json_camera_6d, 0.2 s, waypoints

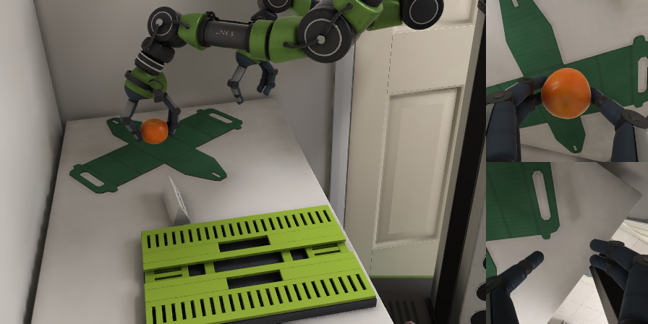R 22 -166 1446, 0 84 54, 73 -37 58, 61, tips 0 -40 140, 12 38 140, -12 38 140. L -199 -68 1308, 7 86 51, -92 26 -30, 50, tips 0 34 145, 12 -34 147, -12 -32 146. Base. Camera 686, -4 -85 -52
{"right": {"position": [0.022, -0.166, 1.446], "rotation": [-0.683, -0.393, 0.615, 0.730, -0.369, 0.575], "gripper": 0.061, "thumb": [0.000, -0.040, 0.140], "index": [0.012, 0.038, 0.140], "middle": [-0.012, 0.038, 0.140]}, "left": {"position": [-0.199, -0.068, 1.308], "rotation": [0.388, 0.445, -0.807, -0.919, 0.256, -0.300], "gripper": 0.050, "thumb": [0.000, 0.034, 0.145], "index": [0.012, -0.034, 0.147], "middle": [-0.012, -0.032, 0.146]}, "base": [0.000, 0.000, 0.000]}

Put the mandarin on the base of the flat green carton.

{"right": {"position": [0.044, -0.162, 1.478], "rotation": [-0.650, -0.378, 0.659, 0.759, -0.361, 0.542], "gripper": 0.042, "thumb": [0.000, -0.029, 0.130], "index": [0.012, 0.027, 0.131], "middle": [-0.012, 0.027, 0.131]}, "left": {"position": [-0.197, -0.092, 1.364], "rotation": [0.265, 0.489, -0.831, -0.963, 0.175, -0.205], "gripper": 0.036, "thumb": [0.000, 0.027, 0.144], "index": [0.012, -0.027, 0.146], "middle": [-0.012, -0.028, 0.146]}, "base": [0.000, 0.000, 0.000]}
